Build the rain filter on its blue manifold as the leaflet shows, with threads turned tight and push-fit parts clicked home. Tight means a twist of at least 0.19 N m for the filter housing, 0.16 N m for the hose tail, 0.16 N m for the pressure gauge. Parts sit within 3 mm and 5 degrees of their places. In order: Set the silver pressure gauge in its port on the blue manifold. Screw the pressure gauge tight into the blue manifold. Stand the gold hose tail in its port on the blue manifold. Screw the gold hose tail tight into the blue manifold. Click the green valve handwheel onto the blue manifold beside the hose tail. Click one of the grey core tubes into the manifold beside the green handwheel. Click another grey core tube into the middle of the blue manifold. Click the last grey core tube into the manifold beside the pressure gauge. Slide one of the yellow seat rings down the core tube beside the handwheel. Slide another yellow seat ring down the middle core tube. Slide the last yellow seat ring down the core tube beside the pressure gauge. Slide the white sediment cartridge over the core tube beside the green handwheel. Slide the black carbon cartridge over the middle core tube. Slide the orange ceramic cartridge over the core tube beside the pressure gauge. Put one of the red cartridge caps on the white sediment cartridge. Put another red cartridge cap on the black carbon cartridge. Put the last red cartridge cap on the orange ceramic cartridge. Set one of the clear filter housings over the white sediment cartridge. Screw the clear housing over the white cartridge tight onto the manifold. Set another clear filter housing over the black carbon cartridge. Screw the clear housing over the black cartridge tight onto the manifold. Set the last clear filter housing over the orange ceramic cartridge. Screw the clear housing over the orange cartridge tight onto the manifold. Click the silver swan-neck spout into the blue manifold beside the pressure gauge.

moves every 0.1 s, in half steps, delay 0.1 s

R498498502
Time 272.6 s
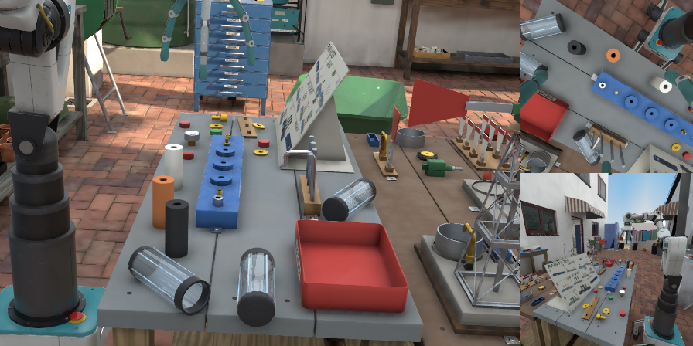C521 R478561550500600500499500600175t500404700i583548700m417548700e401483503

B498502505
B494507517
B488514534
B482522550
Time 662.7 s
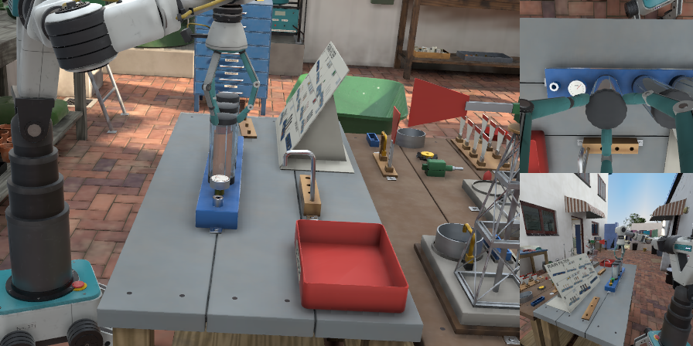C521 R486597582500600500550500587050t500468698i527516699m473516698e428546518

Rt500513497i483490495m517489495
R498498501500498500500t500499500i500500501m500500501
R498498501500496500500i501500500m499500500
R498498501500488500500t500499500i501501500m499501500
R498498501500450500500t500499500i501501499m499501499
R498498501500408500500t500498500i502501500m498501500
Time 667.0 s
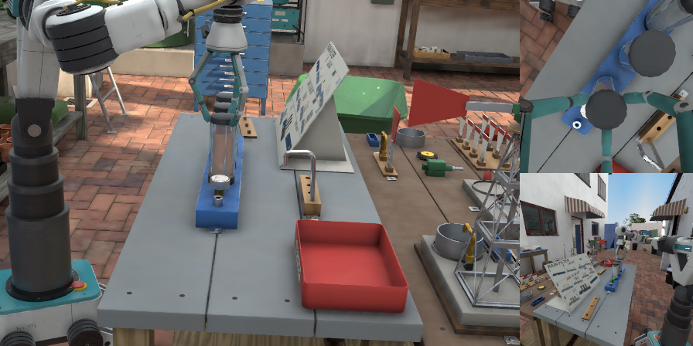C521 R486597582500600500600500499050t500468698i528516698m473517699e428547518

R498498501500642500500t500532490i460478484m539475484
R498498501500648500500
R498498501500650500500
R498498501500652500500
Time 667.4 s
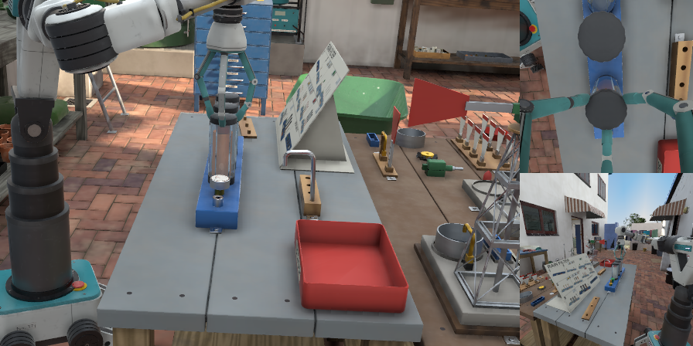C521 R486597582500600500570500429050t500469698i527516698m473516699e428546518

R498498501500652500500e500502500
R498496501500650500500
R498496501500650500500
R498498501500650500500
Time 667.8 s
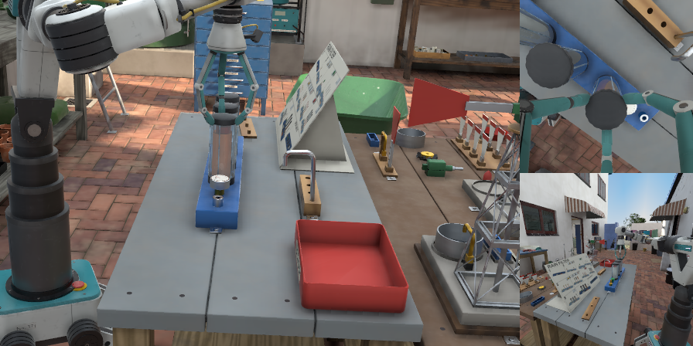C521 R486597582500600500496500400050t500469698i527516698m473516699e428547518

R498498501500652500500
R498498501500652500500
R498498501500650500500
R498498501500650500500
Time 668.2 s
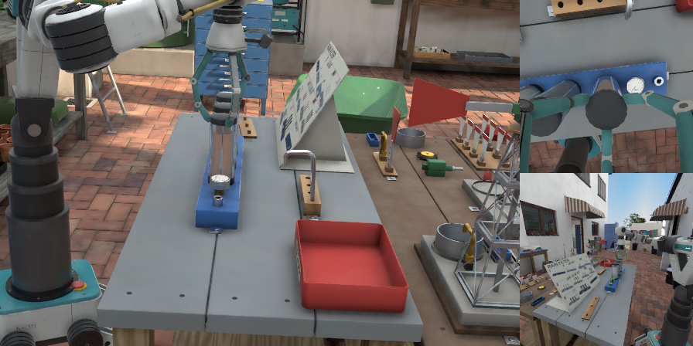C521 R486597582500600500424500435050t500469698i527516698m473516699e428546518

R498498501500650500500
R498498501500652500500
R498498501500652500500e497504497
R498498501500650500500t500531491m539474483
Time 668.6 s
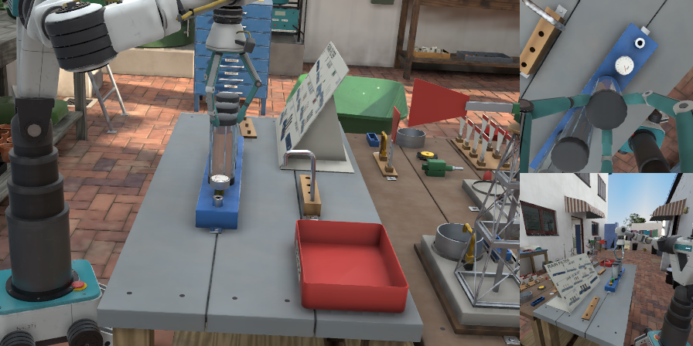C521 R486597582500600500401500511050t500469698i527516698m473516699e428546518

R498498501500650500500
R498498501500650500500
R498498501500650500500
R498498501500650500500
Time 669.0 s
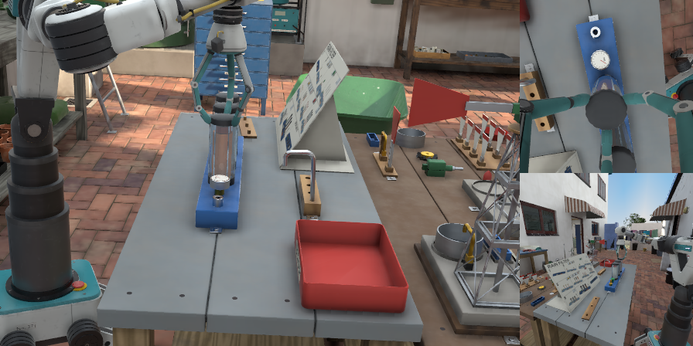C521 R486597582500600500439500580050t500469698i527516698m473516699e428546518

R498498501500652500500
R498498501498652500500
R498498501500644500500i459479484m537473484
R496498501500606500500i457481484m535471484
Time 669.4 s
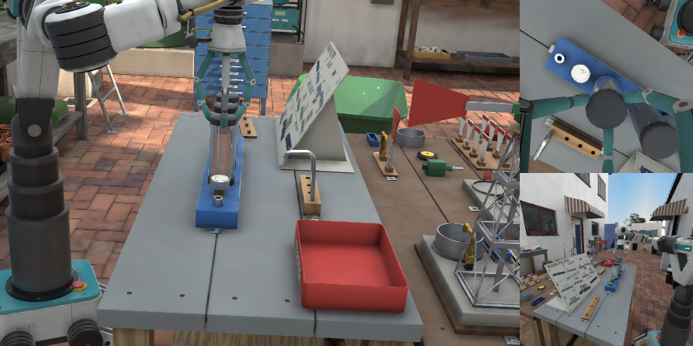C521 R486597582500600500516500599050t500469698i530513699m477519698e428546518

R496496501500562500500i455484483m532469484
R493496502i451491483m527462484
Ri450495483m525458483
Ri450497483m524456483
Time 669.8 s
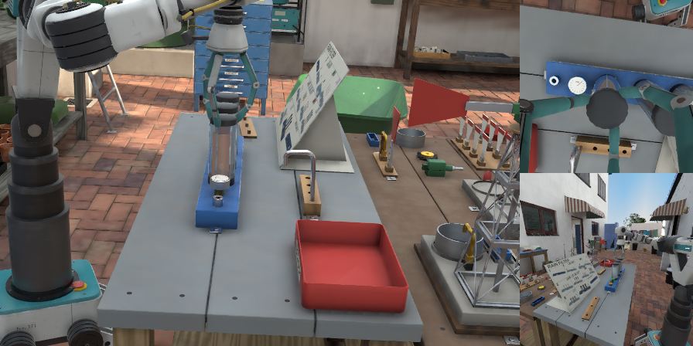C521 R486597582500600500540500592050t500469698i532507698m481524698e428546518

Ri450499484m524454483
Rt500516496i474496494m514477494
Rt500500501i500499500m501500500
Rt500499500i501500500m500501500
Rt500499500i501501500m499500500
Rt500499499i501502500m498499500
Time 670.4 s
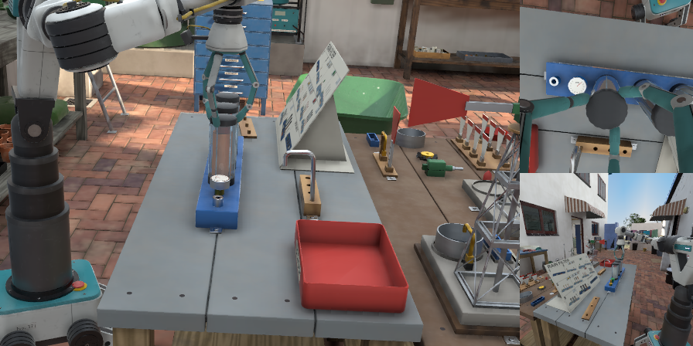C521 R486597582500600500541500591054t500467699i533507698m480527699e428546518

Rt500498500i502502500m498500500
Rt500493500i504507500m489499500
Rt500492501i502509501m488499500
Rt500495501i500509501m489495501
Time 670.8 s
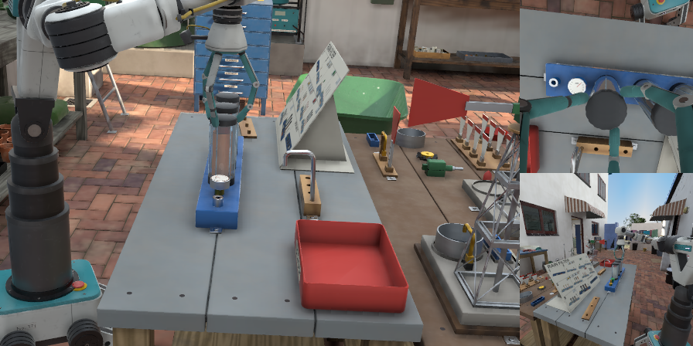C521 R486597582500600500541500591062t500462698i536511699m473526699e428546518

Rt500499501i499506501
R498486501m498496500
R500468502i500502500m500498500
R506448500500498500500
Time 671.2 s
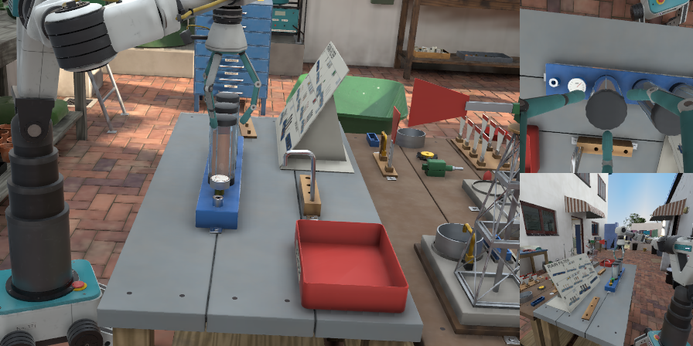C521 R486597582500600500541500591068t500459699i535519700m465521699e428546518

R517436498500492500500
R535444492500470500500
R555464485500438498500
R575490480500410498500
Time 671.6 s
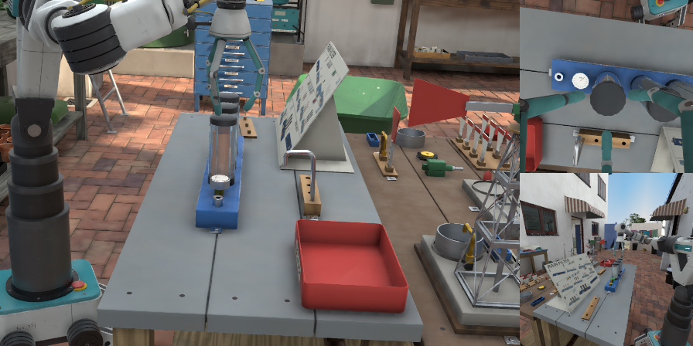C521 R489588581500600500534500594068t500459699i535520700m465521699e434548520

R591512476499394496500
R600528474499388496500
R604536473498386493500
R606538471498384493500e538514520
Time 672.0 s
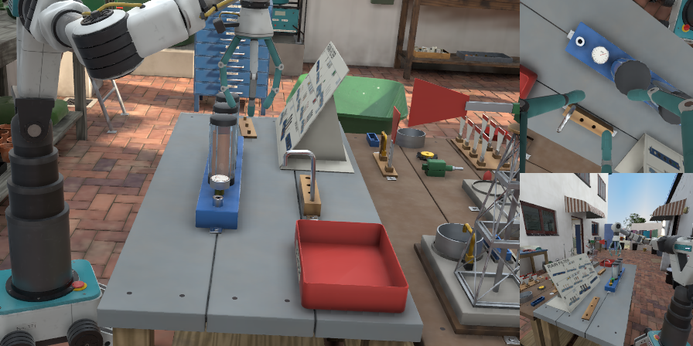C521 R504590577501600501479499598068t500459699i535520700m465521699e440550524

R607538469498384493500e539512524
R606538471498384493500
R604538471496386493500
R593534474496396493500
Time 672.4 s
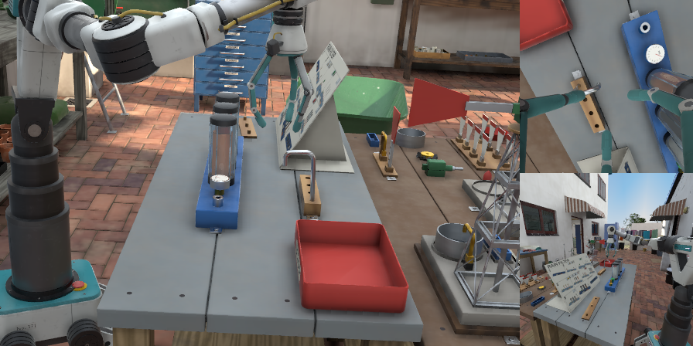C521 R521596572502600502426500567068t500459699i535520700m465521699e447553529

R578526478498414493500
R553516487497438495500
R529508493
hold
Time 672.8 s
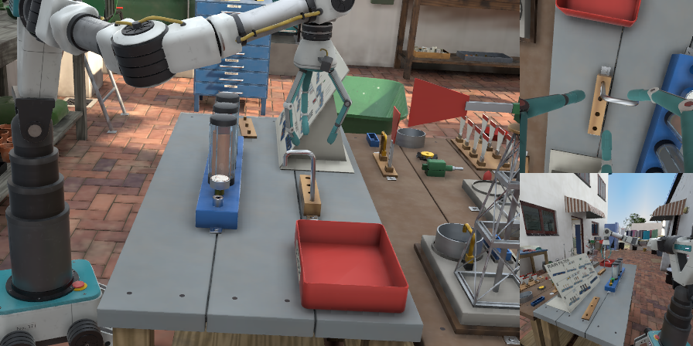C521 R534601569504600502404503527068t500459699i535520700m465521699e453554533

hold
hold
hold
Rt500503500i497499500m502498500
Rt500508500i493496500m507495500
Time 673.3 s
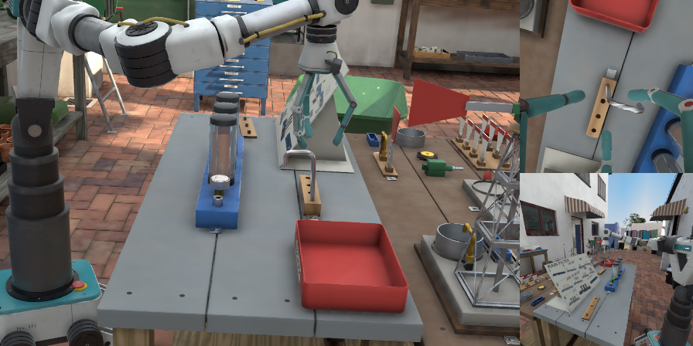C521 R535602569504600502403504524067t500460699i535520700m466520699e453554533

Rt500512500i489494500m510494500
Rt500512500i490494500m510494500
Rt500501500i498499500m502499500
Rt500505499i493496498m507496498
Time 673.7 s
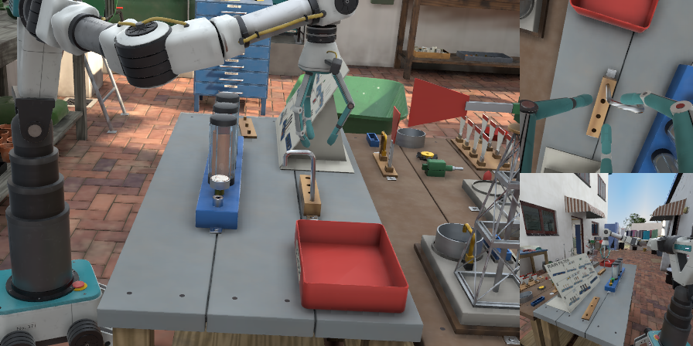C521 R535602569505600502403504524043t500473699i524514700m476514699e453554533

Rt500502500i498499500m502499500
Rt500504500i496498500m504498500
Rm500500501
Rt500505499i493496499m507496499
Rt500501500i499499500m501499500
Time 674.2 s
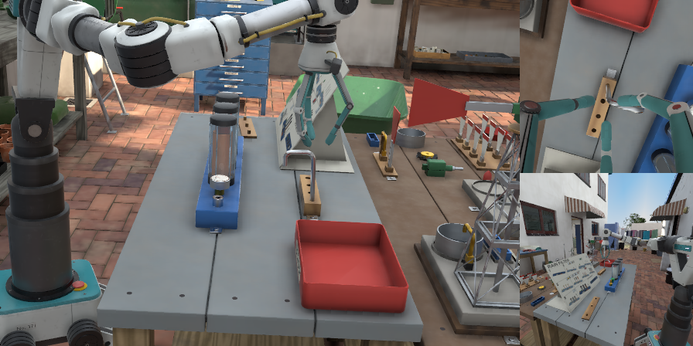C521 R535602569505600502403504524034t500476699i520512699m480512699e453554533

Rt500505499i494496498m506497498
R496500501500500498500t500499501i503502501m497502501
R496514501499502496500
R496532501i504502501
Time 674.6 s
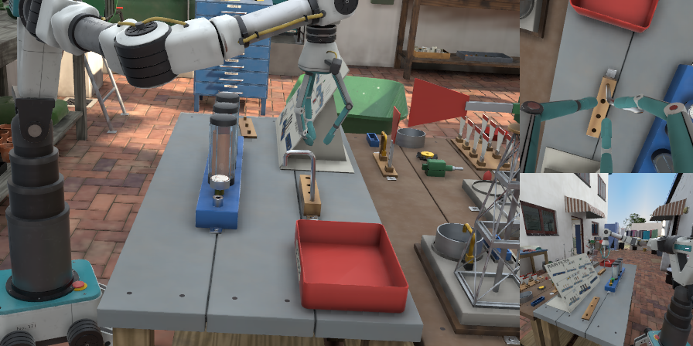C521 R535602569505600502403505524031t500478699i519511699m481511699e452554532

R496554501499504496500
R498568501
R498572501
R496566501
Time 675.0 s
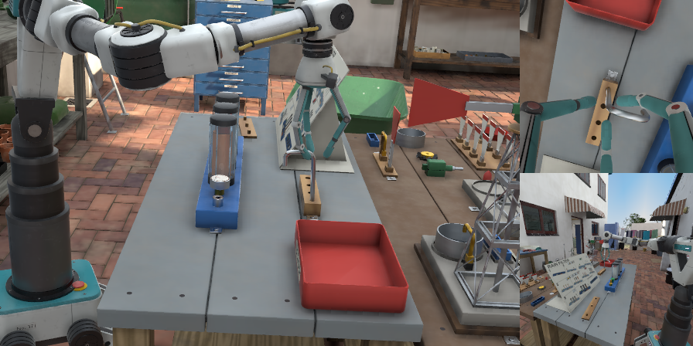C521 R535612569507600501404506525034t500477700i520511699m480512700e450556530

R496552501500500500500
R496538501
R498522501
hold
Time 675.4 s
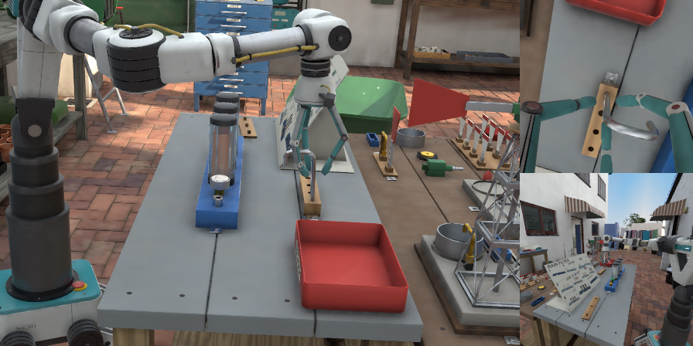C521 R535619569507600501404506525034t500477700i520511699m480512700e449557530

hold
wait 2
Rt500505500i496498500m504497500
hold
Rt500505500m505497500
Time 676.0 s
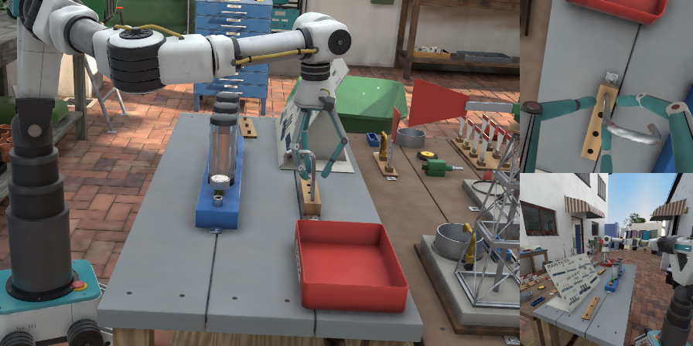C521 R535620568507600501404506525029t500480700i519511699m481511700e449557530

Rt500505500i496498500m505498500
Rt500505500i496498500m505498500
Rt500505500m505497500
Rt500505500i496498500m504497500
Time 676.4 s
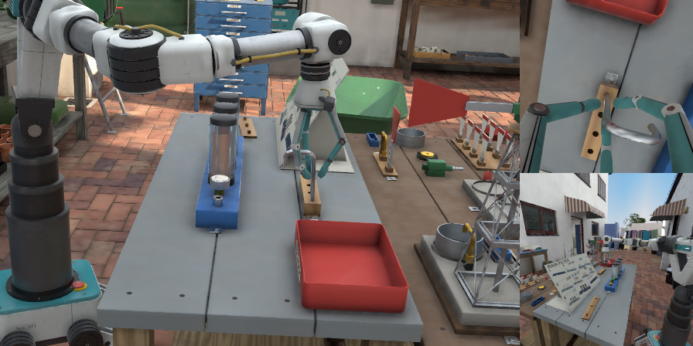C521 R535620568507600501404506525017t500486700i514508699m487508700e449557530

Rt500505500i496498500m504497500
Rt500505500m505497500
Rt500501500i496498500m505498500
Ri496498500m501500499
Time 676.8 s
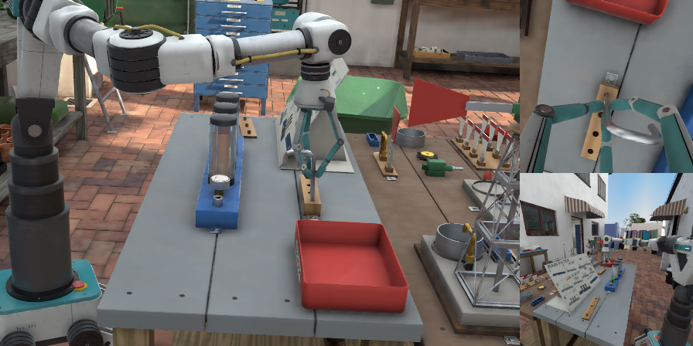C521 R535620568507600501404506525007t500490700i510506699m492505700e449557530

Rt500505498i497498499m504498498
Rt500510497i492495497m509495496
Rt500510497i492495496m511493496
R496486501i491495496
R496468501
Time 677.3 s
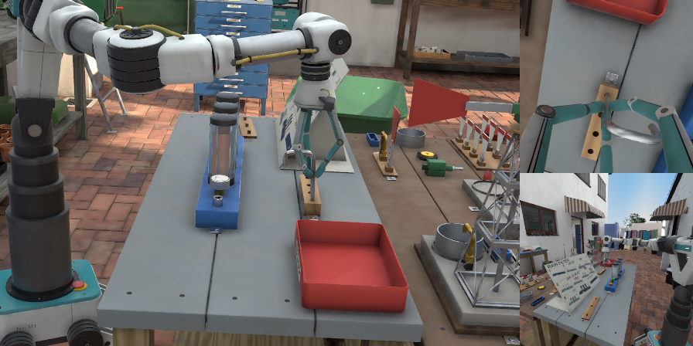C521 R535620568507600501404506525005t500492700i509505699m493504700e449557530

R486448497m510494496
R468434490500500500500t500509496i490494495m511493495
R438438478500500502500t500508497i491494496m510494496
R407448468
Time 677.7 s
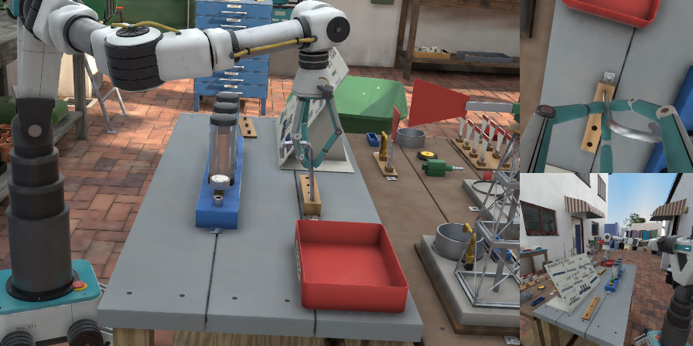C521 R531612567507600501404506525005t500492699i509506699m493504700e446555528

R381462457499500504500
R367470454
R362474450500500506500t500509497i490493496m511493495
R361474452t500510497i488492495m513492494e376446454
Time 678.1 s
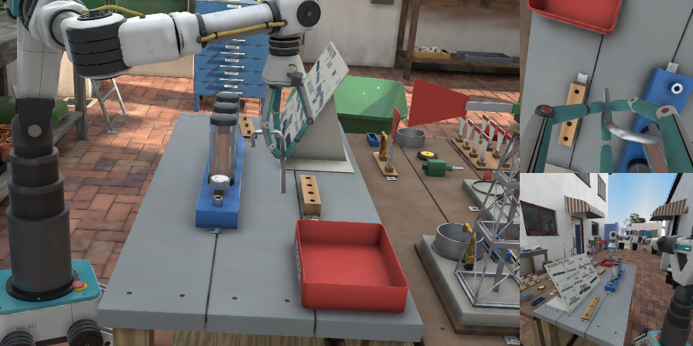C521 R512607560506600500403505525005t500492699i509506699m493504700e429547518

R365474453500500506500t500511496i487491494m514491493e375450462
R369476454m514491494e374458470
R388484461501500504500
R416496472t500509497i489493495m511493495
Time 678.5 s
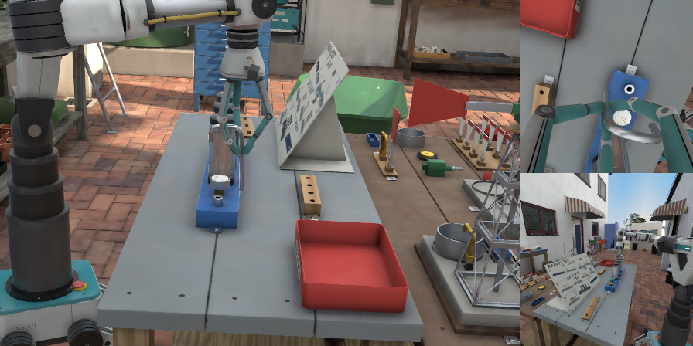C521 R492604552504600500403503526004t500492699i509506699m493504699e409539513

R448504485501500504500t500507497i491494496m509494496
hold
hold
Rt500508498
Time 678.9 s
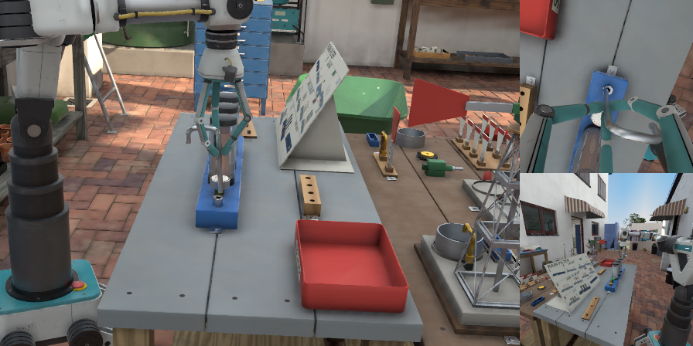C521 R485604550502600501403502525005t500492699i509506699m493504699e403537512

hold
hold
hold
hold
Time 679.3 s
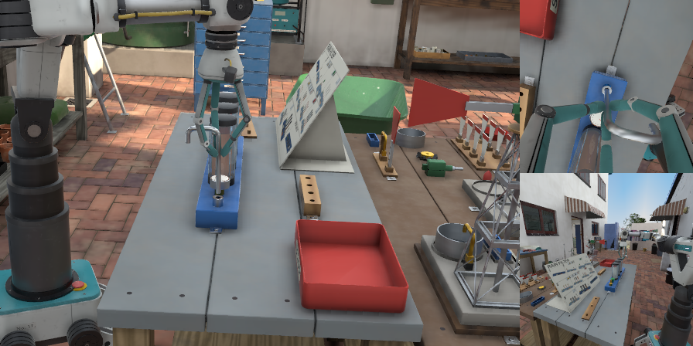C521 R485604550502600501403501526005t500492700i509506699m493504699e403537512

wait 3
R502502500501502502500
R504508501505502505500
R504512501
R502514500503500505500
R498514500
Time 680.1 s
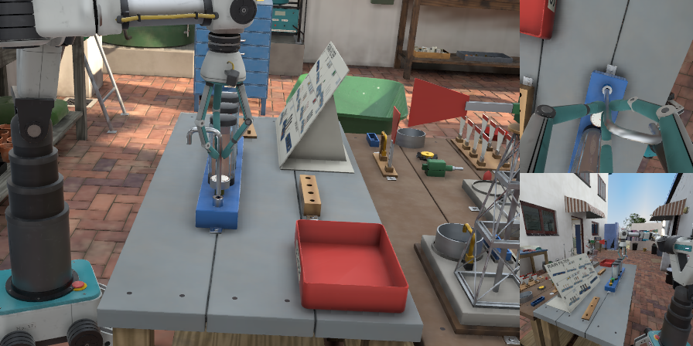C521 R486606550499600503404498526005t500492700i509506699m493504699e405538512

R498512501
R498508501
hold
hold
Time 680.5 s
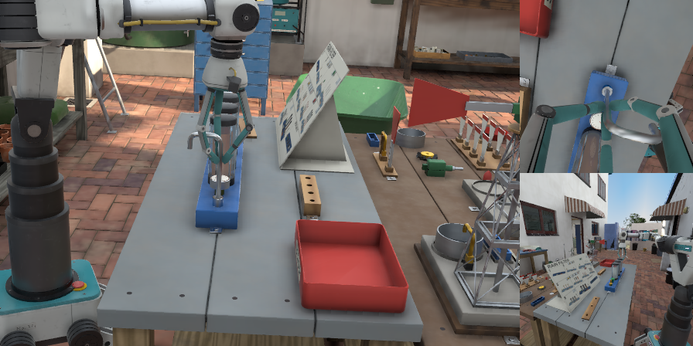C521 R486608550498600503404498526005t500492700i509506699m493504699e405538512

hold
R496506501t500509497i488493495m511493495
R496514501t500511496i486492494m514491494
R498520501
R498520501
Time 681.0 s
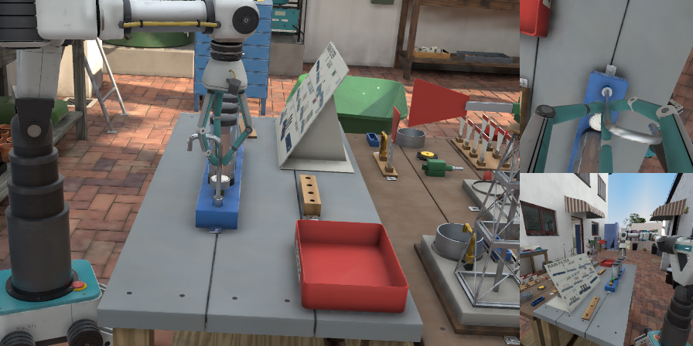C521 R486610550498600503404498526005t500492699i509506699m493504699e405538512

R498520501t500511496
R498520501
R498520501t500512495i484490493m516490492
Rt500514495i482489492m518489492
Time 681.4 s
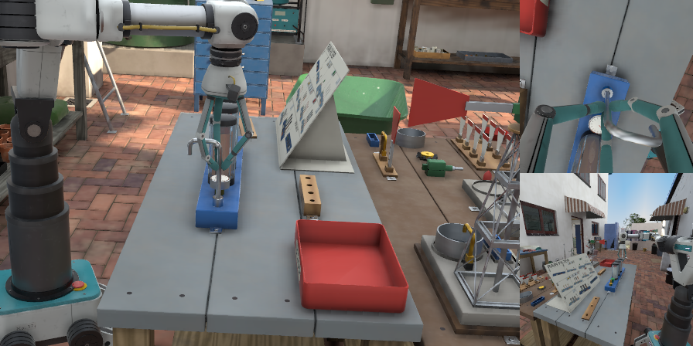C521 R486612550499600503404498526004t500493699i509506698m493504699e405538512

Rt500515495i480487491m520488491
R498514500t500516494i481488492
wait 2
R498502500
R498490500
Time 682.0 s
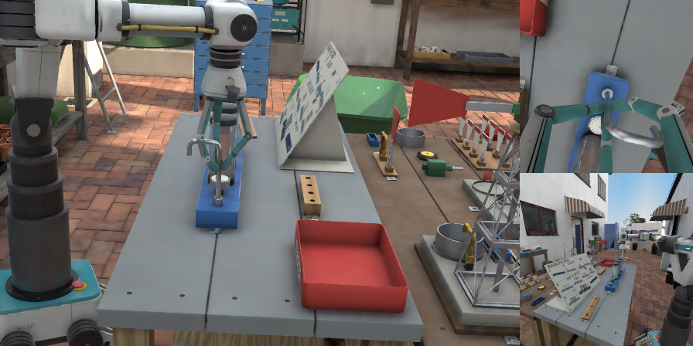C521 R486612550499600503404498526004t500493698i509506698m493504699e405538512

R498490500
R498490501
Rm522488490
hold
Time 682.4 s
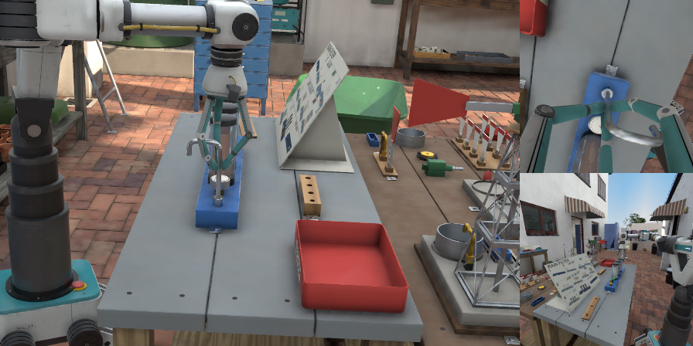C521 R486612550498600503404497526004t500493698i509506699m493504699e405537512

hold
Rt500508497i490494496m511493495
Rt500501500i499500500m500499500
Rt500499500i501500500m499500500
Rt500499500i501501500m499500500
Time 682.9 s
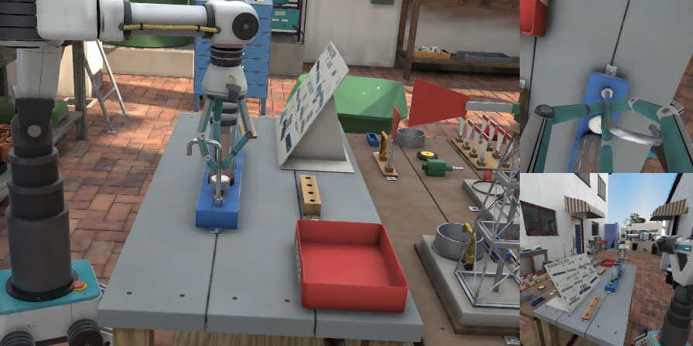C521 R486611550498600503404498526006t500492699i509507699m492505700e405537512

Rt500498499i502501499m499501499
Rt500498499i502501499m498501499
Rt500490500i508504500m492505500
Rt500485501i512506501m487507500
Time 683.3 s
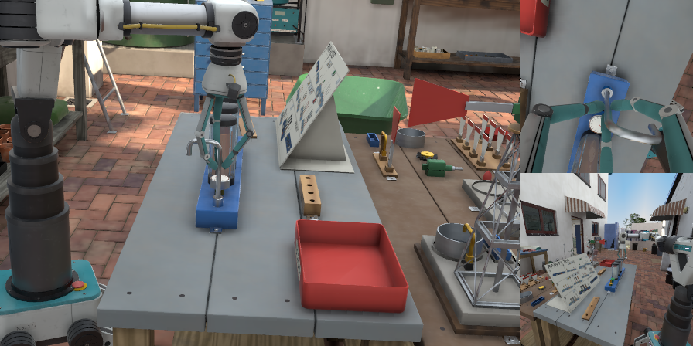C521 R486611550498600503404498526011t500490698i512508698m490506699e405537512

Rt500481501i516508501m484509500
Rt500482501i516509501m484509500
Rt500486500i512506500m488507500
Ri506503500
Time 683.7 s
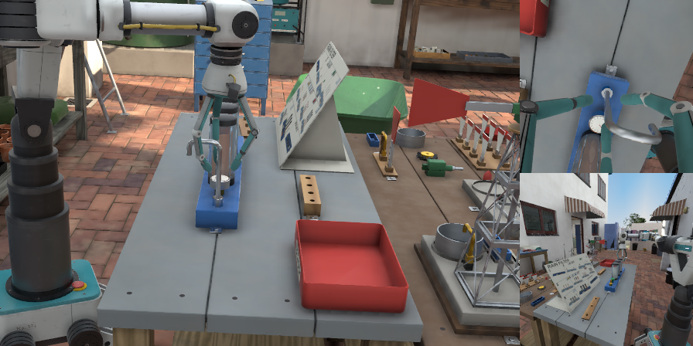C521 R486611550498600503404498526054t500467700i530518700m471516699e405537512

Rt500497500
hold
R498488501
R498470501
R498444501e500506498
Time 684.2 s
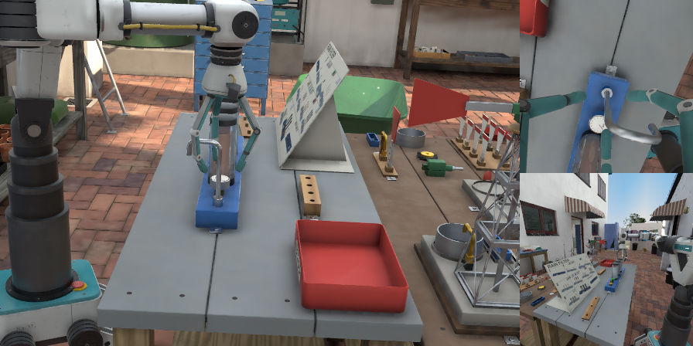C521 R486611550498600503404498526064t500461699i533519700m467519699e405537512

R496416499
R485398494
R468390481498500500500
R448390470e450460502
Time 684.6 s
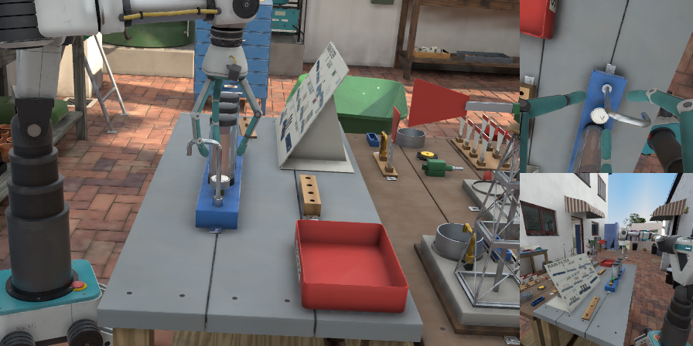C521 R485598550499600503404498526064t500462699i533519700m467519699e404537512

R434396459496500499500e424430507
R429402455496500499500e407406516
R428408457e408408522
R437420463496500499500e417416524
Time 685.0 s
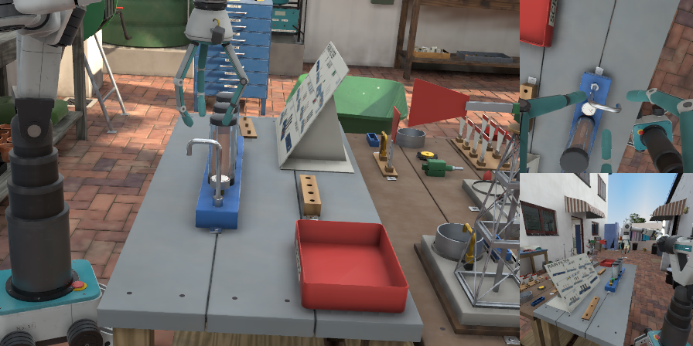C521 R476582543499600501404499526064t500462699i533519700m467519699e391525514

R450438471e434438523
R466458481e457462516
Re477484509
R491488496500500500500
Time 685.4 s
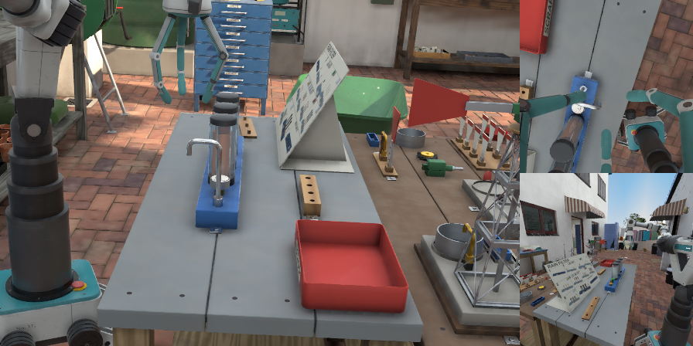C521 R468573538500600500404500526064t500462699i533519700m467519699e383517517

hold
hold
hold
R500498502
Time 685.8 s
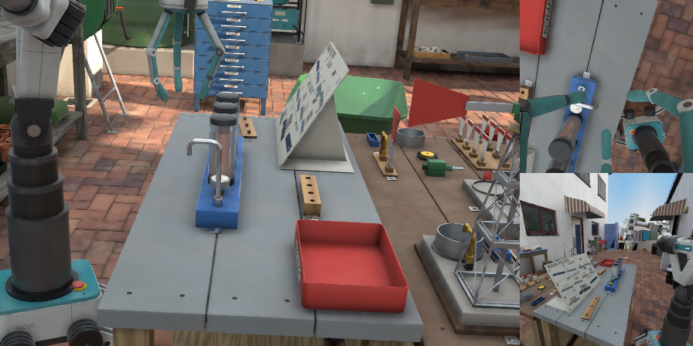C521 R468572538500600500404500526064t500462699i533519700m467519699e382516517

hold
hold
hold
hold
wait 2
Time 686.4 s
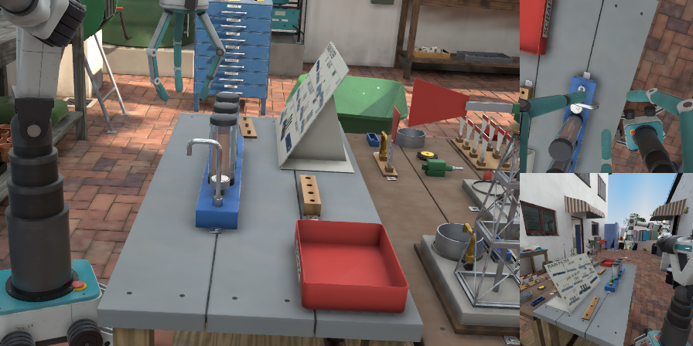C521 R468572538500600500404500526064t500462699i533519700m467519699e382517517

hold
hold
hold
hold
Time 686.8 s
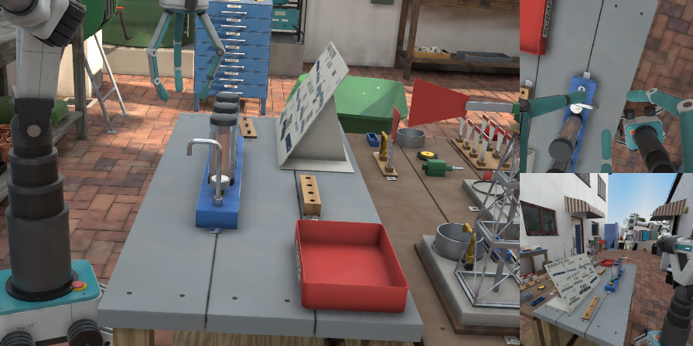C521 R468572538500600500404500526064t500462699i533519700m467519699e382517517

done
